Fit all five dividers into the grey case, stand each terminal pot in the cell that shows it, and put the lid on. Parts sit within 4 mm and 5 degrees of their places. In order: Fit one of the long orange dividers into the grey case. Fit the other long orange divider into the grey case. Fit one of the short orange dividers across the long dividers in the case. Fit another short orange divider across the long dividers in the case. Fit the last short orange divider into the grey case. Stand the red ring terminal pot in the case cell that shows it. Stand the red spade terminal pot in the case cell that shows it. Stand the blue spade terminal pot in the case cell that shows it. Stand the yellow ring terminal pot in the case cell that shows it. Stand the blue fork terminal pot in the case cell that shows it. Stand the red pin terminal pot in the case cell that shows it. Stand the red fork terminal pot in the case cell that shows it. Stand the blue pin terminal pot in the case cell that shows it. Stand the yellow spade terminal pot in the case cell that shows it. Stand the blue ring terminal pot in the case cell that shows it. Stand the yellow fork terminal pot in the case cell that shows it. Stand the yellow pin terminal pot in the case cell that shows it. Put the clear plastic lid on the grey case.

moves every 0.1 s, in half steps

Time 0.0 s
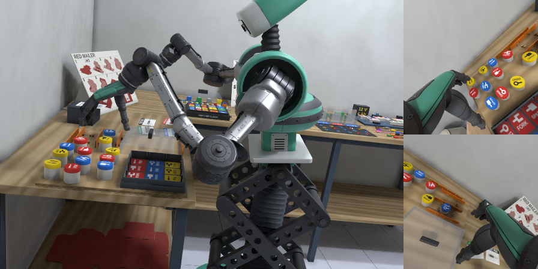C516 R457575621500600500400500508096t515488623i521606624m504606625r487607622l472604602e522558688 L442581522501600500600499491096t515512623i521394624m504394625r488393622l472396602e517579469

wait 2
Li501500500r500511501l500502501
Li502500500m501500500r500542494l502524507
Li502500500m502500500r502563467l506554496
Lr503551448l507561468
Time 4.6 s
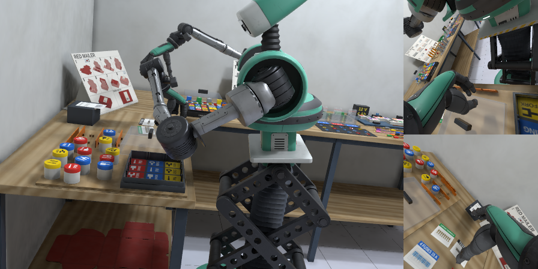C516 R461564669500600500406500466096t515488623i521606624m504606625r487607622l472604602e559541703 L488595593500600500421499439013t515468625i523439625m506440625r490460566l479461560e493580510

L526514541501538498500e479474541
L526516541500540500500e475462539
L525518540502540501500e475456539
L526522538502540501500e479456541
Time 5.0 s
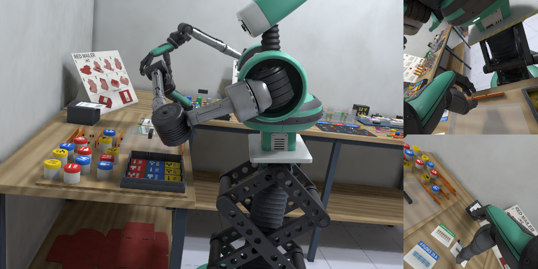C516 R461564669500600500406500466096t515488623i521606624m504606625r487607622l472604602e559541703 L493598601500600500407500464013t515468625i523439625m506440625r490460566l479461560e488573519

L523524534500538500500e483460541
L518526528500534500500e492474542
L511524519501526498500e497492534
L506518509503518499500
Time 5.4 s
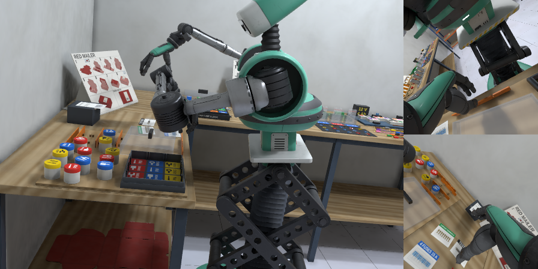C516 R461564669500600500406500466096t515488623i521606624m504606625r487607622l472604602e559541703 L497604607500600500401500488013t515468625i523439625m506440625r490460566l479461560e486567527

L503510502502510501500
L502504501500506500500
hold
L500502500
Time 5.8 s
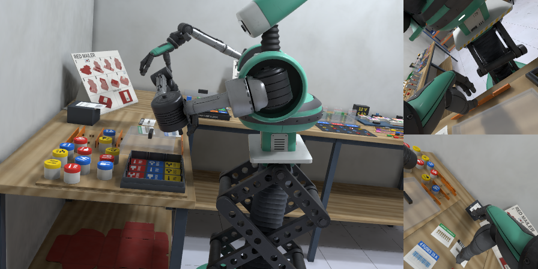C516 R461564668500600500406500466096t515488623i521606624m504606625r487607622l472604602e559541703 L497605607500600500400500494013t515468625i523439625m506440625r490460566l479461560e486568529

hold
hold
hold
L498510496
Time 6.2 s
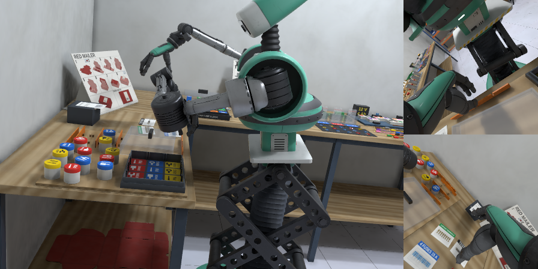C516 R460564668500600500406500466096t515488623i521606624m504606625r487607622l472604602e559541703 L497606607500600500400500494013t515468625i523439625m506440625r490460566l479461560e486568529

L495522492
L497532493
L500536496
L501534498
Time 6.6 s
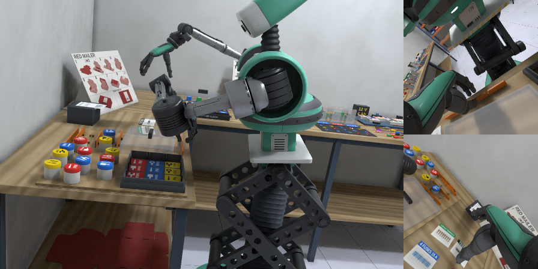C516 R460564668500600500406500466096t515488623i521606624m504606625r487607622l472604602e559541703 L497613606501600500400501494013t515468625i523439625m506440625r490460566l479461560e487570528

L498526499
L500514500
hold
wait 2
Lt500493500i500504501m500505500
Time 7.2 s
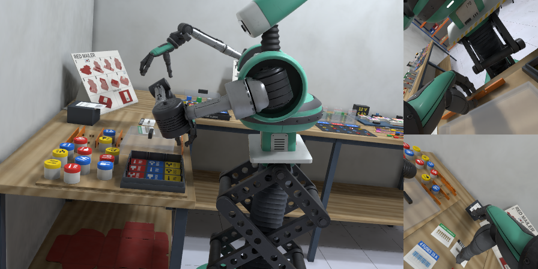C516 R461564668500600500406500466096t515488623i521606624m504606625r487607622l472604602e559541703 L497615606500600500400500494013t515468625i523439625m506440625r490460566l479461560e487572527

hold
Lt500493500i500505500m500506500
Lt500494499i500508499m500506499
L500488500t500497499i500505499m500501499
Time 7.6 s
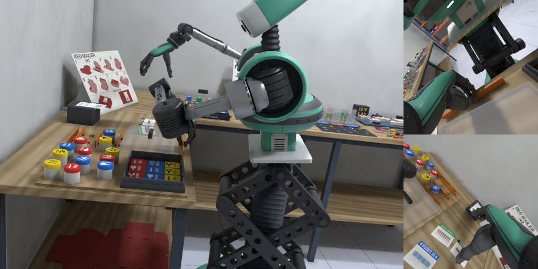C516 R461564669500600500406500466096t515488623i521606624m504606625r487607622l472604602e559541703 L497615606500600500400500494001t515461625i524445626m506445626r490460566l479461560e487572527

L500470500t501492497m500502498r500500499l500500499
L497450491t501486495i499504498m500504497r500500497l500500497
L491436470t502484494i498505497m500507496l501500497e482460472
L481436445i498506497r500500497e480450447
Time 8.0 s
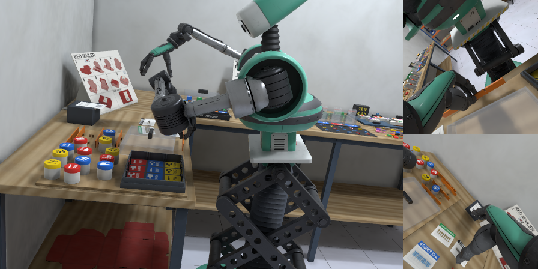C516 R461564669500600500406500466096t515488623i521606624m504606625r487607622l472604602e559541703 L496606604500600500400500494000t515459624i524446625m506445625r490460563l479461557e485568525

L474448419i498507497r500500497l501499498e485462426
L466464402500500500500m499507497l501500498e498480413
L463476395r500500497l500500498e507488412
L462484392r500500497l500500498e511476409
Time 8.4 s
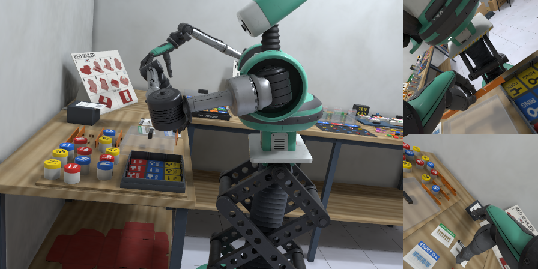C516 R460564668500600500406500466096t515488623i521606624m504606625r487607622l472604602e559541703 L489597585500600501400500493000t515459624i523445625m506445625r491460561l479460555e484562508

L464490394e513468409
L462494392497500501500r500499498l500499498e520470413
L462498392e526472419
L462502392e530470424
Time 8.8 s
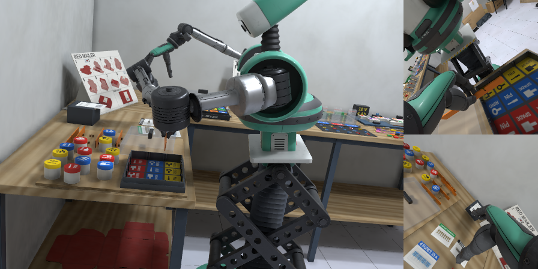C516 R460564669500600500406500466096t515488623i521606624m504606625r487607622l472604602e559541703 L481596563500600500400500493000t515459624i523445625m506445625r491459558l479459552e488556489

L464506394r499499499l500499499e534476432
L465512399e535488442
L468518406e534496451
L474522426r500499499e525500464
